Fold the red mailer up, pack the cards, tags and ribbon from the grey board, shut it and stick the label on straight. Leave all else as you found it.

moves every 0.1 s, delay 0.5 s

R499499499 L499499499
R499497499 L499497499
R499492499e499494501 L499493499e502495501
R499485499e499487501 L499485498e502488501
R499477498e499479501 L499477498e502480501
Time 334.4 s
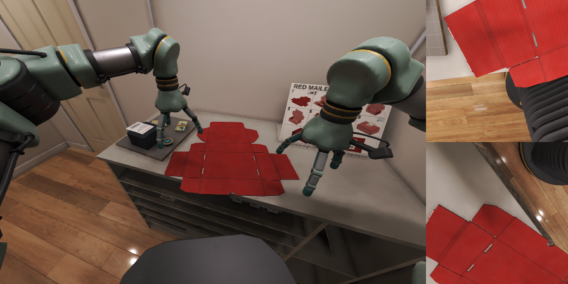C538 R563572316500600500400500492142t500418647i571541647m429541647e623540293 L468568354500600500600500508142t500582647i571459647m429459647e416519306

R499471498e499474501 L499470498e502474501
R499466498e498469501 L499466499e503470501
R499465499e498468502 L499466499e503469501
R499466499e498468502 L499467499e503470501
R499468499e499470501 L499469498e502471501
R499469499e499471501 L499470498e502472501
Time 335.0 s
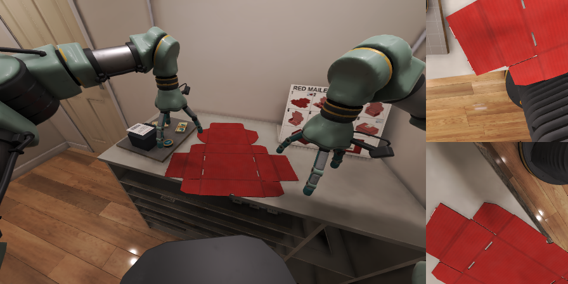C538 R563571316500600500400500492142t500418647i571541647m429541647e623539293 L468568354500600500600500508142t500582647i571459647m429459647e416518306

R499472499e499473501 L499472498e502474502
R499472499e499473501 L499472498e502474502
R499472498e499473501 L499472499e502474502
R499470498e499472501 L499471499e502473502
R499469498e499471502 L499469499e502472501
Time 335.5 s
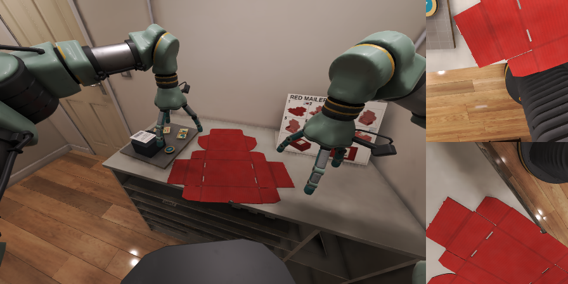C538 R563570316500600500400500492142t500418647i571541647m429541647e623538293 L467567354500600500600500508142t500582647i571459647m429459647e416517306

R499469499e499470502 L499469498e502472501
R498470499e499471502 L499469498e502472501
R498472499e499472502 L499472498e502474502
R499476498e500476502 L499477498e500477503
R499483498e500483501 L499484499e500484503
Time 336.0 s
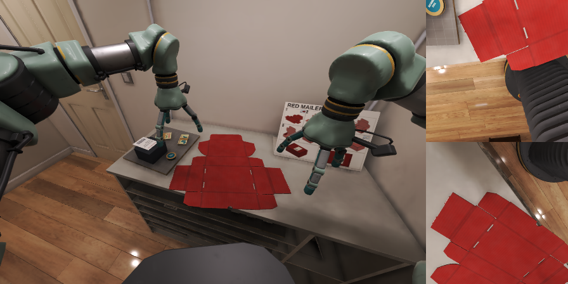C538 R563570316500600500400500492142t500418647i571541647m429541647e623539293 L468567354500600500600500508142t500582647i571459647m429459647e416517306

hold
hold
R499498499
L499498498
hold
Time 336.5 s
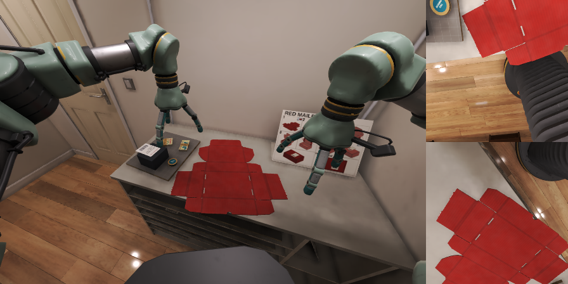C538 R563570316500600500400500492142t500418647i571541647m429541647e623539293 L468567354500600500600500508142t500582647i571459647m429459647e416518306

hold
hold
B502500491
B505500475
B508499457
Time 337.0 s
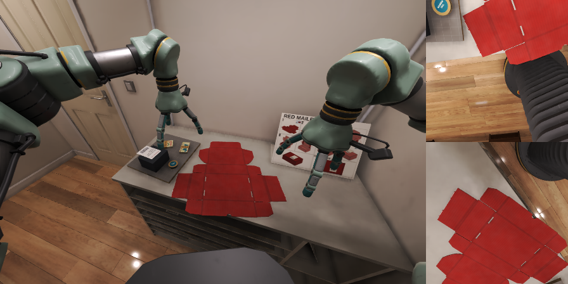C538 R563572316500600500400500492142t500418647i571541647m429541647e623540293 L468569354500600500600500508142t500582647i571459647m429459647e416519306

B510499444
B511499438
B511499439
B510499449
B507499464
B503500483
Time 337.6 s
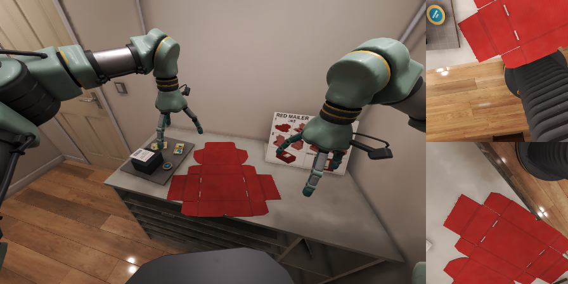C538 R563572316500600500400500492142t500418647i571541647m429541647e624540293 L468569354500600500600500508142t500582647i571459647m429459647e417519307

hold
hold
hold
hold
hold
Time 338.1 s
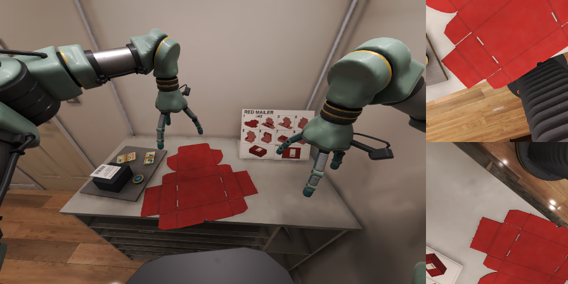C538 R563572315500600500400500492142t500418647i571541647m429541647e622540292 L468569354500600500600501508142t500582647i571459647m429459647e415519306

hold
hold
hold
hold
Lt500495502i498501501m502501501
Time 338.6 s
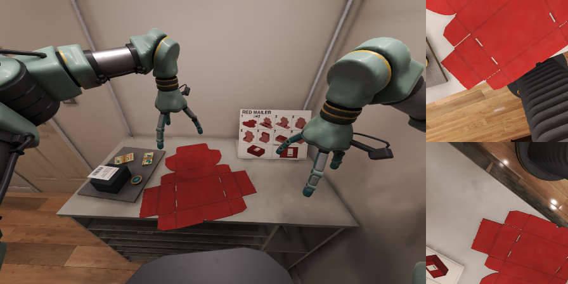C538 R563572316500600500400500492142t500418647i571541647m429541647e623540293 L468569354500600500600500508142t500582647i571459647m429459647e416519307

R499499499 Lt500469509i486507506m513508506
Lt500437509i466517510m532519510
Lt500412494i454522509m544526509
Lt500415477i457521504m541524504
L499499498t500446477i473513501m526516501
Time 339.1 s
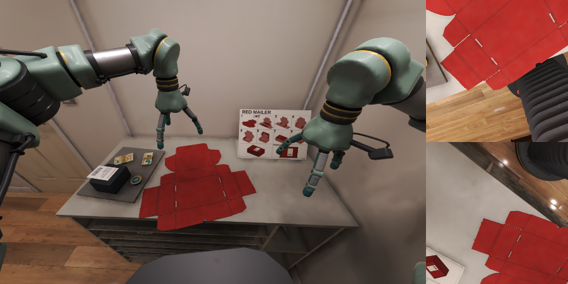C538 R563572316500600500400500492142t500418647i571541647m429541647e623540293 L468569354500600500600500508142t500582647i571459647m429459647e416519306

hold
Lt500492494i491505498m509505498
Lt500504503i488508491m512506492
Lt500517510i492508478m509505477
Lt500527514i498505461m503501461
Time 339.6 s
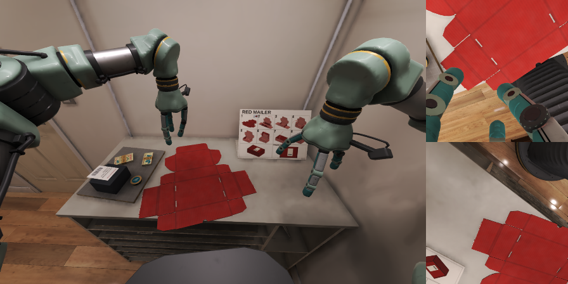C538 R563572316500600500400500492142t500418647i571541647m429541647e623540293 L468569354500600500600500508037t500495648i531478657m467481657e416519306

Lt500525511i508499461m494496460
Lt500516507i506496474
Lt500511505i502496484m501497485
Lt500505501i503498495m497498497
Li502499497m498499499
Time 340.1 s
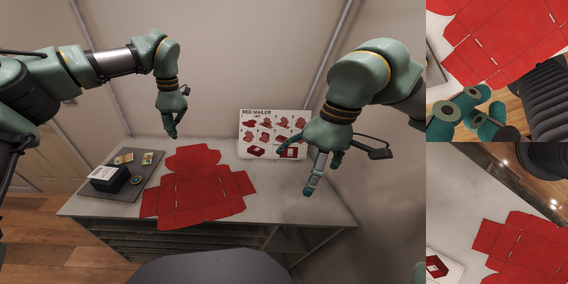C538 R563572316500600500400500492142t500418647i571541647m429541647e623540293 L468569354500600500600500508010t500480640i507494643m492496643e416519306

hold
L500500499500500499500t500501500
L502501498500501498500
L505503498499502496500
L508505498499503494500e500507503
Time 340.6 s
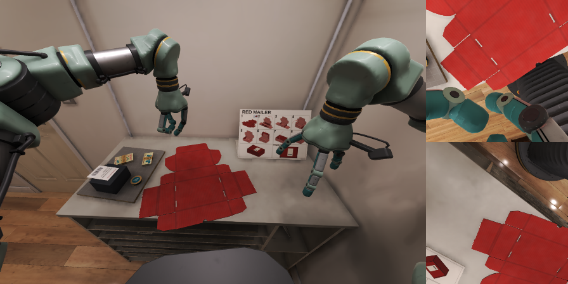C538 R563572316500600500400500492142t500418647i571541647m429541647e623540293 L468569354500600500600500508009t500496646i515491610m485492609e416519306

L512508498499504492500e500508503
L516509497499505489500e499510504
L519511497498505487500e497513504
L523511496498505485500e497515505
L527511496497505482500e496518505
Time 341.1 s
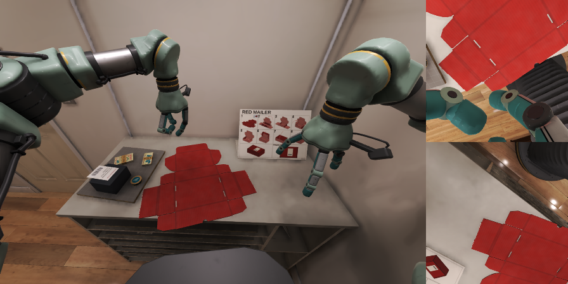C538 R563572316500600500400500492142t500418647i571541647m429541647e623540293 L469569354501600500600499507009t500500647i516491609m483491609e416520307

L531510495497505479500e496520506
L534508495497504477500e495522505
L536506494497503475500e494524505
L538503494497501472500e493525505
L540499495496499470500e492527504
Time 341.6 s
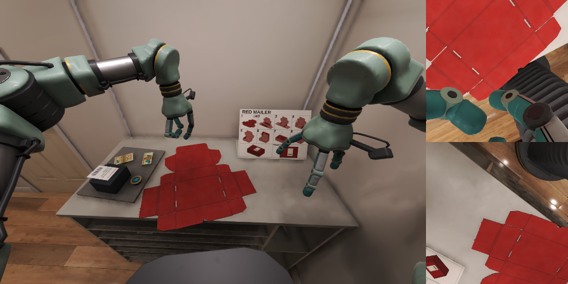C538 R563572316500600500400500492142t500418647i571541647m429541647e623540293 L476573353516599497599484501009t500500647i516491609m483491609e414523308

L540494497495497468500e492529504
L539489500494495466500e493531504
L537484503494492465500e492533503
L533481508492488464500e489535500
L527477513491485463500e491536501
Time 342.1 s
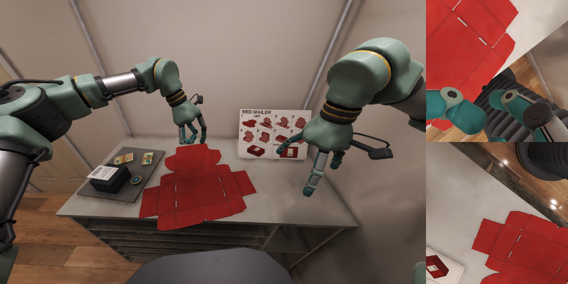C538 R563572316500600500400500492142t500418647i571541647m429541647e623540293 L490577352545589491589455497009t500500647i517491609m483491609e412531309

L520475520489481464500e490538499
L512474526487478464500e489538498
L503476533485475465500e489537496
L493481540483472467500e489538494
L483489546480469469500e490540493
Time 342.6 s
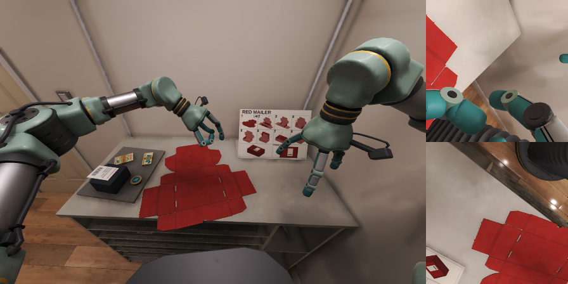C538 R563572316500600500400500492142t500418647i571541647m429541647e623540293 L507572352580560490560421508009t500500647i517491609m483491609e408542310

L473498551477467472500e490538492
L464509553475465474500e491539491
L456524553473465478500
L449537549470464481500
L444551544468465484500
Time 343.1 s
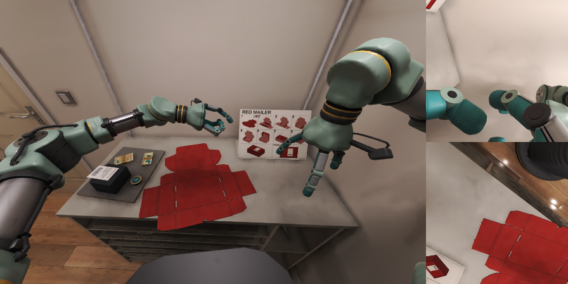C538 R563572316500600500400500492142t500418647i571541647m429541647e623540293 L513562364598515510511407535009t500500647i517491609m483491609e404556309

L441564536466465487500e491536485
L440575526464467490500e492536484
L441584514462469494500e492534483
L442589502461471496500e493531483
L445589492461473497500e494528484
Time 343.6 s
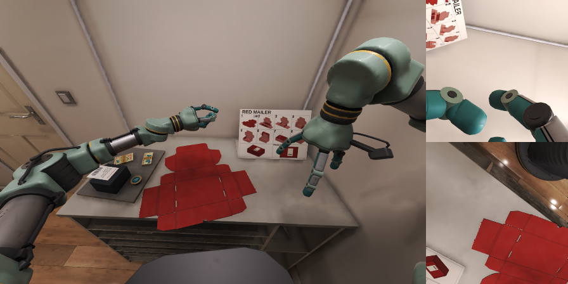C538 R563572316500600500400500492142t500418647i571541647m429541647e623540293 L500566386584494553459429557009t500500647i517491609m483491609e399570305

L446582486462474498500e495524485
L447571482464475497500e497521487
L449558481466475496500e499519489
L451547480469476495500e500517490
L453538480471477494500e501515492
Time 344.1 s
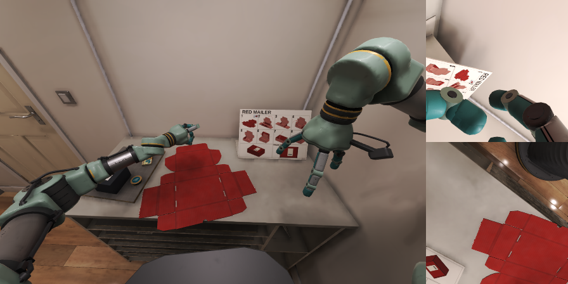C538 R563572316500600500400500492142t500418647i571541647m429541647e623540293 L476596398553520582425466557009t500500647i517491609m483491609e395584298

L455530479473478494500e501513493
L458525478474479493500e502512494
L463521476476481494500e502511495
L467519474478484494500e502510495
L471516474479486494500e502509495
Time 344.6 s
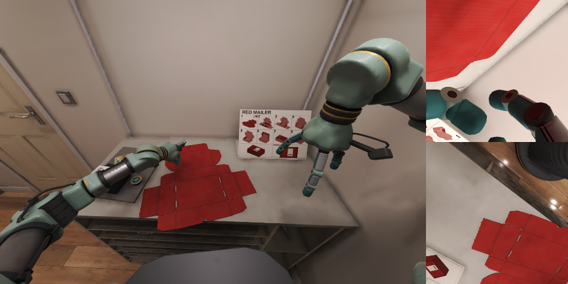C538 R563572316500600500400500492142t500418647i571541647m429541647e623540293 L454625392527558577407494537009t500500647i517491609m483491609e393593292

L474514474481488495500e502509495
L478511475483489495500e502508496
L481510477485491496500e503508497
L484507479487493496500e502506497
L486506481488494497500e503505498
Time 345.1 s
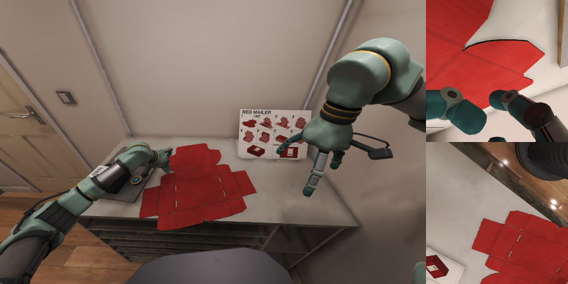C538 R563572316500600500400500492142t500418647i571541647m429541647e623540293 L438637383514580558401511509009t500500647i517491609m483491609e392598289

L489504483490495497500e502504499
L491503486492496498500e502504499
L493503488494497498500e502503500
L495501491496498499500e502502500
L497500494497499499500e503501501
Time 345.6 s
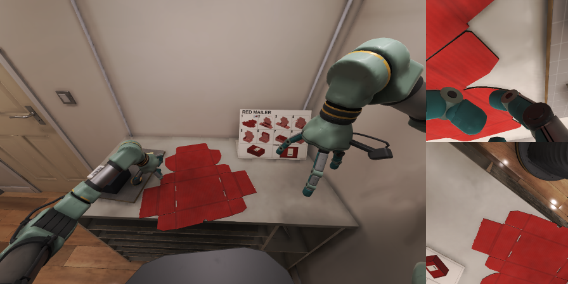C538 R563572316500600500400500492142t500418647i571541647m429541647e623540293 L429643373513591540402518491009t500500647i517491609m483491609e392601286

hold
hold
hold
hold
hold
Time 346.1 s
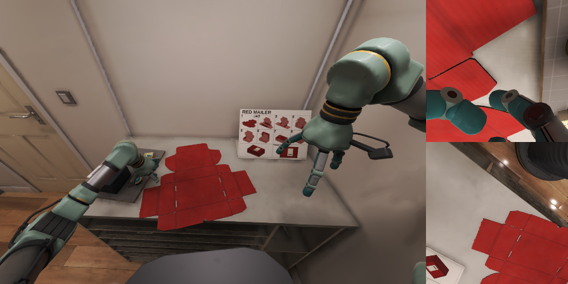C538 R563572316500600500400500492142t500418647i571541647m429541647e623540293 L425644368514594531403520484009t500500647i517491609m483491609e392603285

hold
L500497498
hold
hold
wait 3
R499499499500499500500
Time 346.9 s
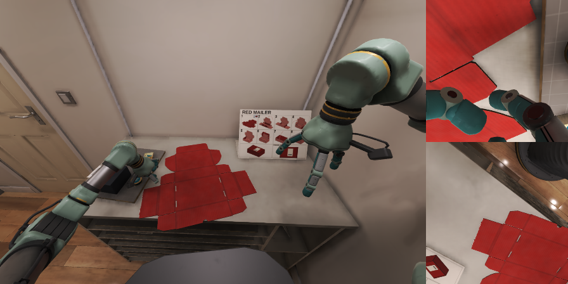C538 R563572316500600500400500492142t500418647i571541647m429541647e623540293 L425645367515595529403520483009t500500647i517491609m483491609e392603285

R497500499499497501500
R495502499499495502500
R493504499498492503500
R491505499498490503500e497502504
R489506499497488504500e498503504
R486508499497486506500e497503504
R483509498496484507500e497504505
R480510497496481509500e496505506
